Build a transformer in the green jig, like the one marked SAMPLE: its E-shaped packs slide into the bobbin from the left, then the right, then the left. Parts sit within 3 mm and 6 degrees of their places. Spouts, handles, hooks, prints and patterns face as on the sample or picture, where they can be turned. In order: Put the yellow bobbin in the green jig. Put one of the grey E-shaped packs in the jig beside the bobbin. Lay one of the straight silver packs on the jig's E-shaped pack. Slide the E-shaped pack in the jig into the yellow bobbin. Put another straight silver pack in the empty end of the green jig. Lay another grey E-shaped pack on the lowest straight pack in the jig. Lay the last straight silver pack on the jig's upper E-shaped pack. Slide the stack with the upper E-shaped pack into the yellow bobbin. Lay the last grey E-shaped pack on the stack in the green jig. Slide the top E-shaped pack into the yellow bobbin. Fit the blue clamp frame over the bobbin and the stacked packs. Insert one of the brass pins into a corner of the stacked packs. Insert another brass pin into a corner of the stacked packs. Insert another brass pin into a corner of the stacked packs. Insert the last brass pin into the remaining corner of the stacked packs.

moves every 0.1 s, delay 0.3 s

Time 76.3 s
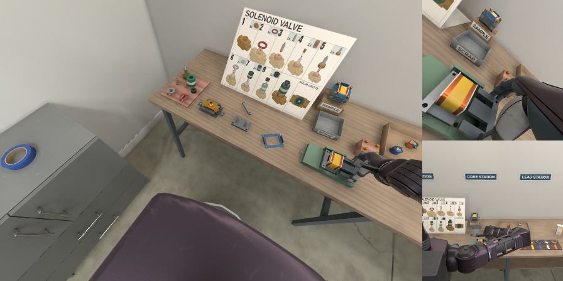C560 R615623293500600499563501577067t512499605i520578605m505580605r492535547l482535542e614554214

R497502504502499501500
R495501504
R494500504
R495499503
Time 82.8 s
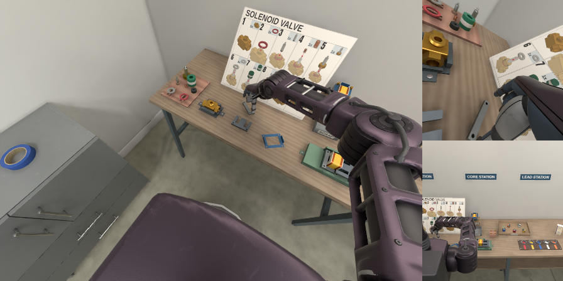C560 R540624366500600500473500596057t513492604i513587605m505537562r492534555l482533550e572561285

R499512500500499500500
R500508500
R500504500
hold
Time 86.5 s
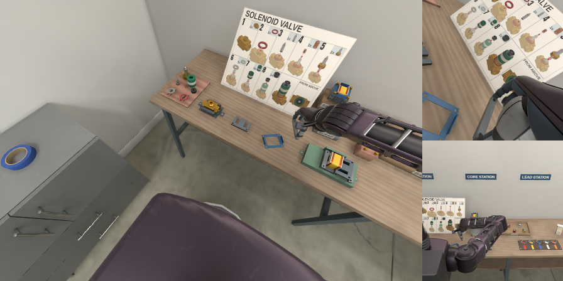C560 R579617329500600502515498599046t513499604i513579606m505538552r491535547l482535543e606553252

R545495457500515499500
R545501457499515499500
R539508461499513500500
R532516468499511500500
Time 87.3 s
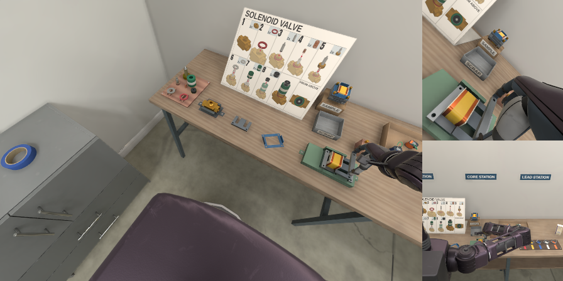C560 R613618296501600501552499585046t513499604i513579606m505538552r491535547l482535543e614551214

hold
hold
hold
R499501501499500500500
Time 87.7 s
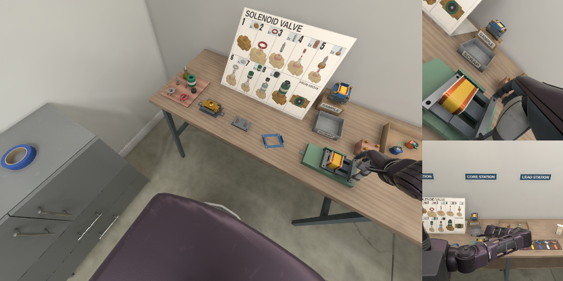C560 R615621294501600501554499584046t513499604i513579606m505538552r491535547l482535543e614553212

R499503501
R499505500499501500500
R499504500499501500500
hold
hold
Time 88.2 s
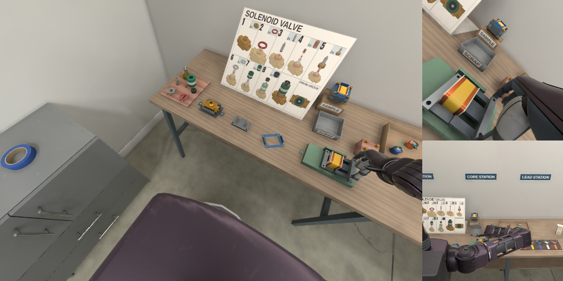C560 R615622295501600500554500584046t513499604i513579606m505538552r491535547l482535543e614553213

hold
Rt501507501i500493501
R499500500t500501500i500499500
Rt500498500i500502500
Rt500496500i500504500
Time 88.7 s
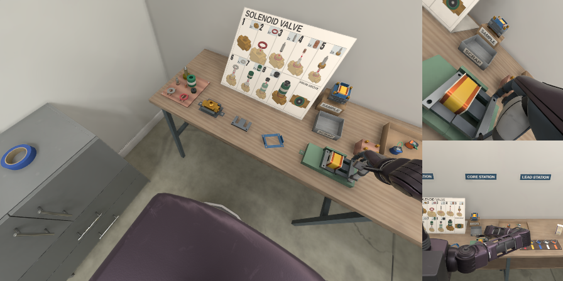C560 R615623295501600499555500584046t513499604i513579606m505538552r491535547l482535543e614554214

Rt500496500i500504500
Rt500497500m500500501r500500501l500500501
Ri500501500m500499505r500499503l501498502
Rl501497503
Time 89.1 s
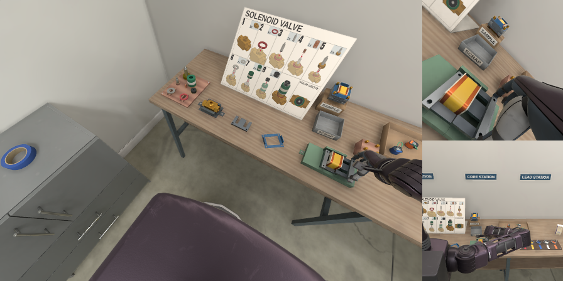C560 R615623295501600499555500584051t513496604i513582606m505538552r491535547l482535543e614554214

Rm500500505r500499505l500499503
Rm500500505r500500504l500500503
R499497500m500500505l500500502
R499494500r500500503
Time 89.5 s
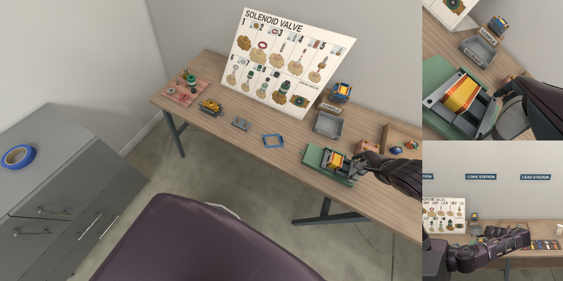C560 R615623295501600499555500584055t513493604i513585605m505537556r492534549l482533545e614554214

R499491500i500501500r500500502l500500501
R499490500r500500502l500500501
R499492500l500500501
Rl501500501
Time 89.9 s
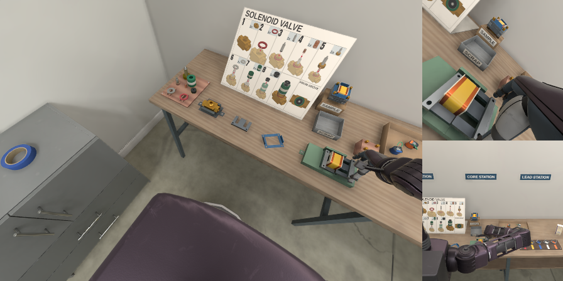C560 R615622295501600499555500584055t513493604i513584605m505537562r492534554l482533548e614553213

Rl501500501
hold
Rl500500501
R500499500t500507500i500495500
R501497498500501501500t500513500i500489500
R504496497501503503500t500512500
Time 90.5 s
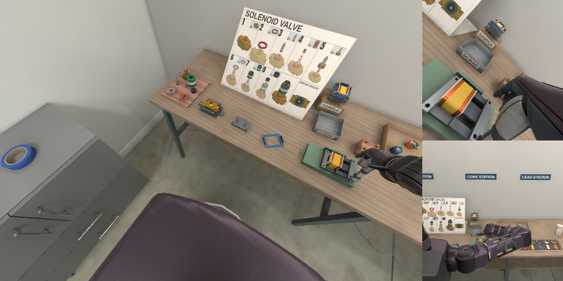C560 R615619295501600499555500584055t513493604i513585605m505537562r492534556l482533549e614552213

R509499493503507505500t500511500e499498491
R514504490505510506500t500512500i500493499e499499487
R515511489505511507500t500512500i500489500
R512517491505510506500t500510500i500488500
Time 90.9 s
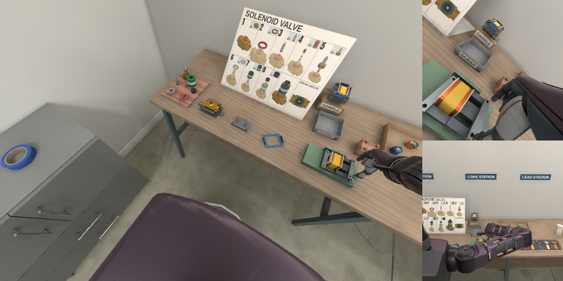C560 R616619294498600500557501582037t513505604i513573606m505537562r492534556l482533550e614552211

R508516494503506504500t500499500i500499500
R503513498t500505499i500494499m500500499r500500499l500500499
R500507500500501500500t500499500i500498500m500499500r500500499l501500500
Rt500505499i500492499m500500499
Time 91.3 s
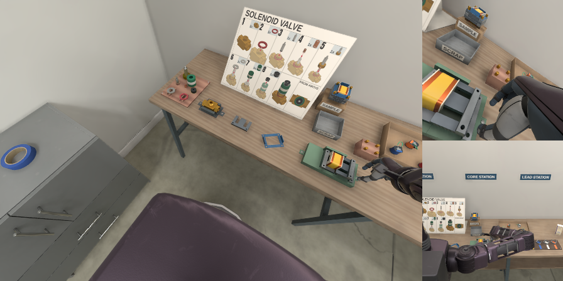C560 R621624290489599508568501573019t513518605i513563606m505537562r492534556l482533550e613553207

Rt500502500i500498500m500500501r500500501l500500501
Rt500503500i500497500r500500501
Rt500500501i499500500
R498499501500499500500t500503500i500496500m500500499r500500499l500500499
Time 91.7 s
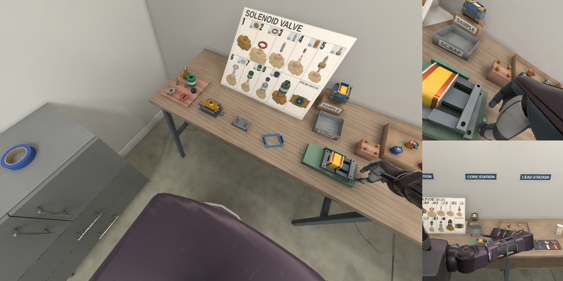C560 R622626290489599508569502572015t513519604i513558605m505536562r492534555l483533550e613554207

R495499503500498500500t500499500i500501500m500501500r500500499l501500500
R492499505501496500500i500501500m500501500
R489500506501494499500m500500501
R488500507501493499500t500499500
R487499508501494499500
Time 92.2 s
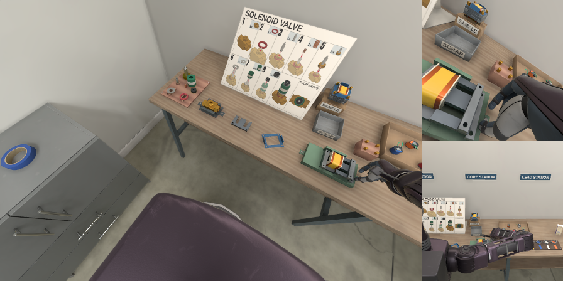C560 R621626291489599508568502574013t513521604i513557605m505537562r492534555l482533550e613554208

R487499508501494499500
R487500508501493499500t502499500
R488500508501494500500
R489500508501495500500t503499501
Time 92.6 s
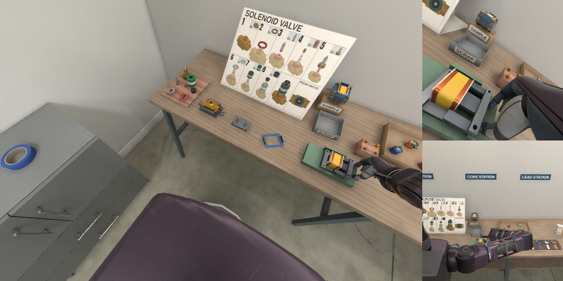C560 R616626293489599509561500579014t511521604i513558605m505537563r492534555l483533550e614555209

R490499506
R492499504t504499501
R495500503
R497500502
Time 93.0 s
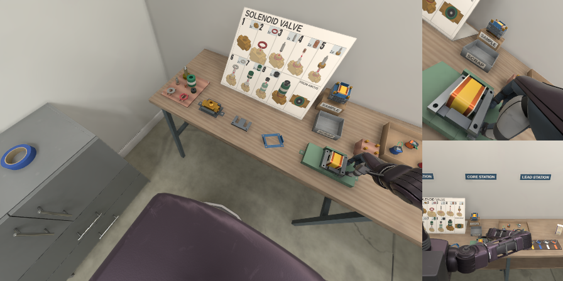C560 R612626296489599509554498584015t511520604i513558605m505537563r492534555l483533550e614555211

R500500500i500500501
R504500497t503500500
R506500496
Rt500500499i500499500
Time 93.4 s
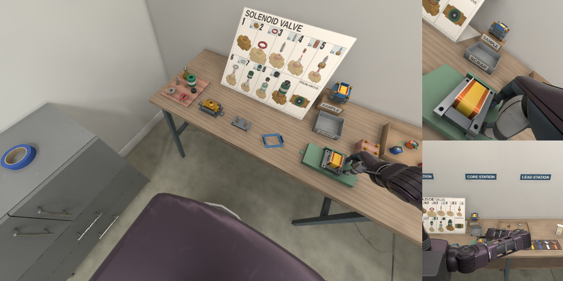C560 R611626297489599509554498584015t513520605i513558605m505537563r492534555l483533550e614556212

Rt498500499
Rt498500500i500500499
Rt498500500
hold
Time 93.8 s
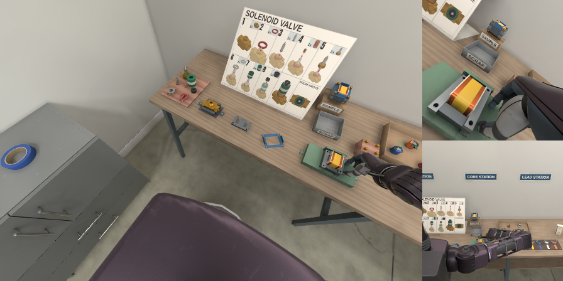C560 R613626296489599509554498584015t515520605i513559606m505537563r492534555l483533550e614555211

Rt499497501i500505501m500500503
Rt500488502i501514502m499503517
Rt500481501i503522501m498521535
Rt500475498i504520499m497546537
Rt500480497i505516497m500544524
Ri505510498m502530508
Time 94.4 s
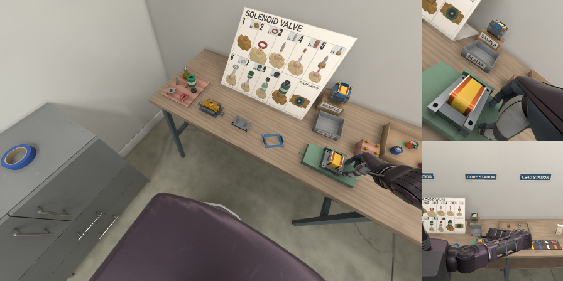C560 R613626296489599509554498584018t512518605i513561606m505536565r492534555l483533550e614555211

Rm502513501
Rm501508500
hold
hold
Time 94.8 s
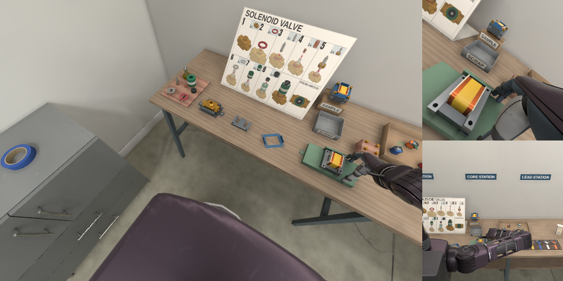C560 R613626296489599509554498584080t512491604i518587605m504581605r492534555l483533550e614555211

R499494500t500502501i500498501m500499500
R497488501500499500500
R491481505500495499500i500498501
R483477510499490499500e501488506
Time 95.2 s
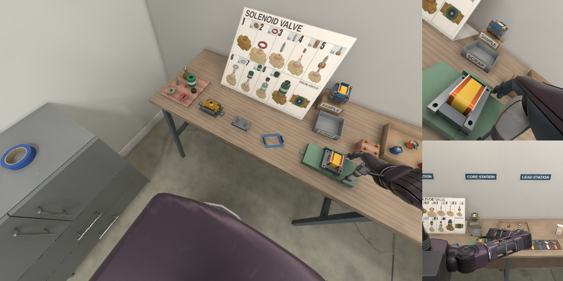C560 R613626296489599509554498584081t512490603i520589604m505589605r492534555l483533550e614555211

R470479517499482499500e502486514
R458485524499475498500
R449493530499471498500
R445499532499469498500
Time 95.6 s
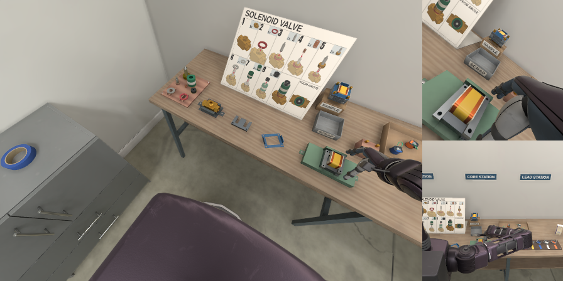C560 R610620298489599508548498587081t512492604i520587605m505588605r492534555l483533550e614553211

R444504532499468497500
R445506532500467497500
R444506532500467498500
R444506532501467498500
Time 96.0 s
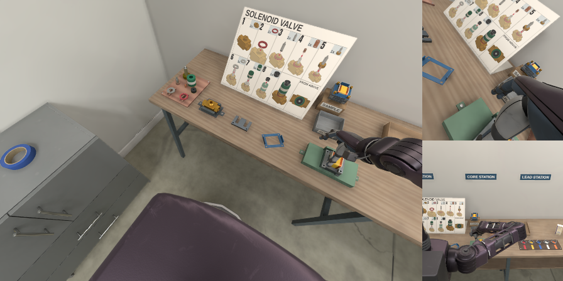C560 R591615309490599502511499599081t512492604i520586605m505588605r492534555l483533550e614549225

R445506531501468497500e476498555
R444507531502468497500
R444506532502468498500
R445508531502467498500
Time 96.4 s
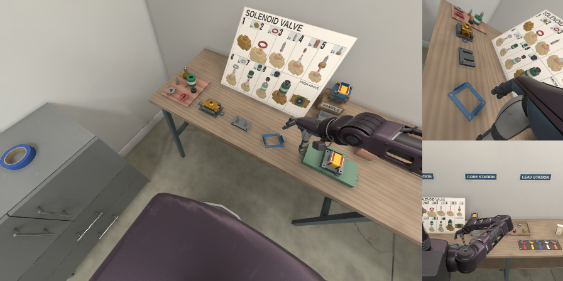C560 R568618322494600498465500594081t512492604i520586605m505588605r492534555l483533550e608548247

R448507529502469498500
R453507526502472498500
R464506519502479499500
R477505512502487499500e476509517
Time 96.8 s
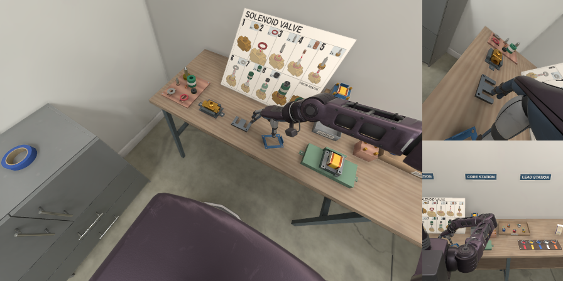C560 R546622335498600498427500568081t512492604i520586605m505588605r492534555l483533550e595556268

R489503505501494500500e489503507
R497500501501498500500
hold
hold
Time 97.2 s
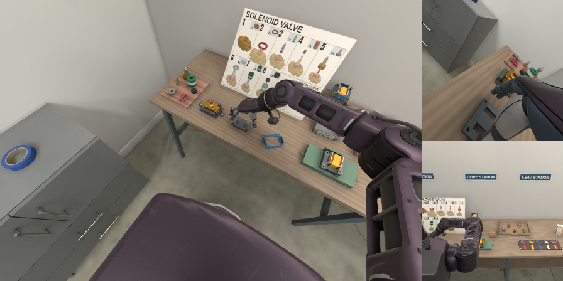C560 R531625344500600499410500543081t512492604i520586605m505588605r492534555l483533550e581564279

hold
R500504500
R500508500
R500512500
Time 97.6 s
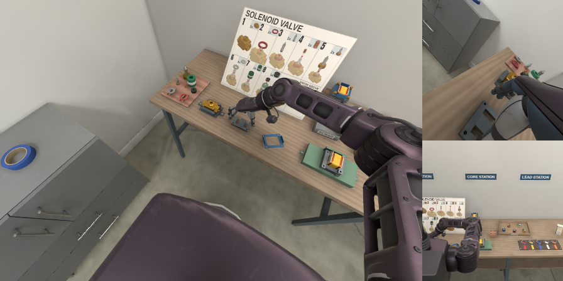C560 R530625344500600500409500541081t512492604i520586605m505588605r492534555l483533550e580563280

R500515500
R499513500
R499509499
hold
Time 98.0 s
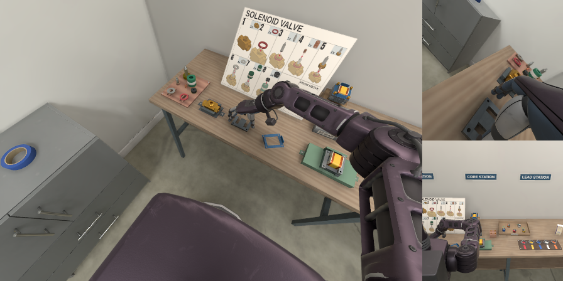C560 R531628344500600500409500541081t512492604i520586605m505588605r492534555l483533550e580565280

hold
Rm501499500
R499501500
hold
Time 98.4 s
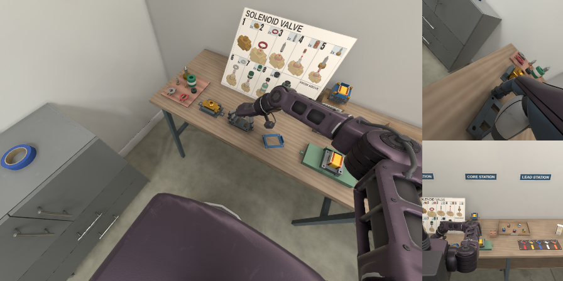C560 R531631344500600500409500541081t512492604i520586605m505588605r492534555l483533550e579568279

hold
Rt500506500i500496500m500494500
hold
Rt500506500i500496500m500494501
Rt500505500i500496500m500493501
Rt500501500i500495500
Ri501500500
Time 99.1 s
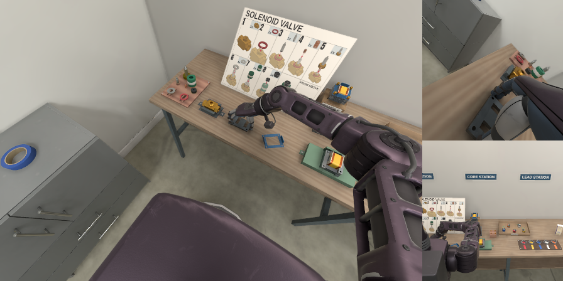C560 R530631344500600500409499541075t513496604i520583605m505585604r492534555l483533550e579568279

Ri500501500m500494500
hold
Rm500494500
Rm500494500
Rm500494501
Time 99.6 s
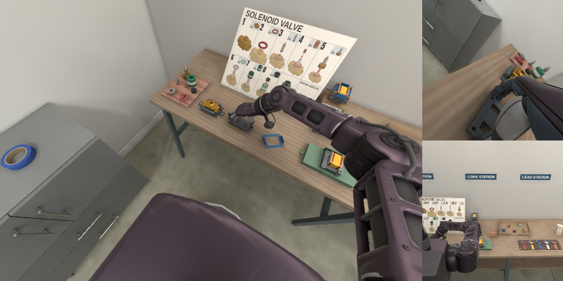C560 R530631344499600501409499541072t513497604i520582605m505581605r492534555l483533550e579568279

Rt500508501i500497501m500497501
Rt501521501i500491501m500492500r500500498l500500498
Rt501532498i499485501m500486499
Rt501534497i499483501m500483499r500500497l500500498
Rm500482499l500500498
Rr500500498
Rm499482498r500500498l501500498
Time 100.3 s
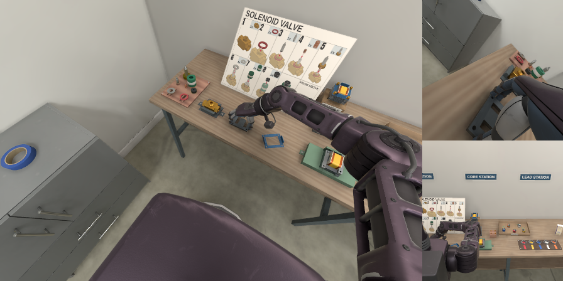C560 R530631344500600500409499541067t513500605i520581605m505580605r492534553l482533548e579568279

Rr500500498
R500500499
R501497499500501499500t502532496r500500498l500500498
R504492498500504499500
R513483492500511499500
R525477485500519500500e533467482
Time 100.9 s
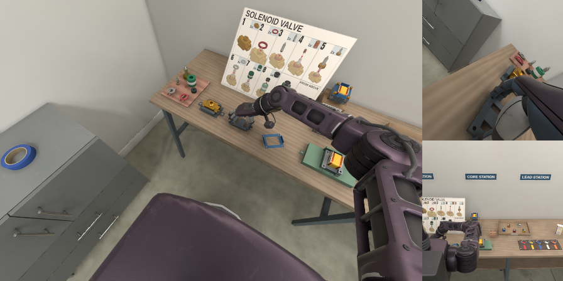C560 R530631344500600500409499541066t512501605i520580606m505579605r492534550l483533546e579568279

R537477477500528500500i499483501r500501499l500501499e539458474
R546481472500535500500
R549485468500538501500e537469460
R549488467499539501500e534487455
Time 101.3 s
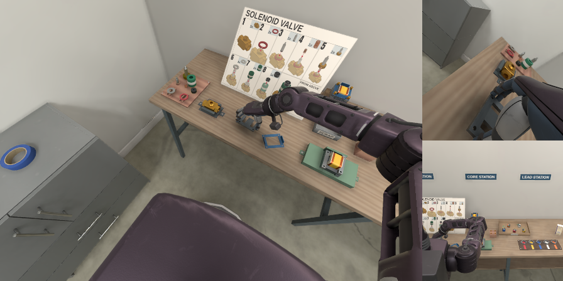C560 R538625340501600500419500558066t512501604i520580606m505579605r492533549l482533544e586561275

R552490468500541501500r499501499l500501499
R555489468500544500500
R557489467500545500500
R557490466500544499500
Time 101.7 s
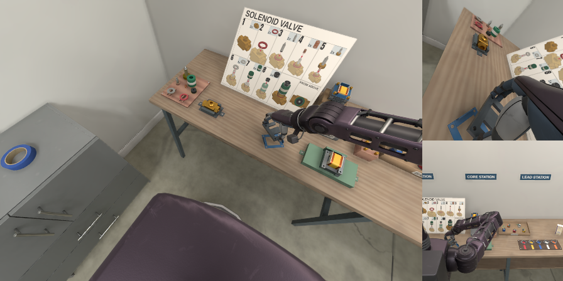C560 R559619327500600500460500591066t512501604i519580606m505579605r492534548l482534543e602548259

R550496470500538499500e510503464
R538504477499530500500
R524510486499520500500
R511513493499510499500
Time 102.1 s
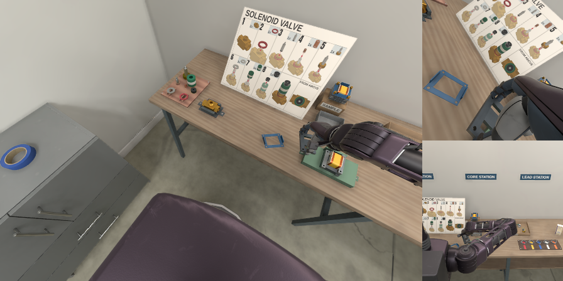C560 R582615314500600501520499598066t512501604i519580606m505579605r491535547l482535543e611551238

R503510498
hold
hold
hold
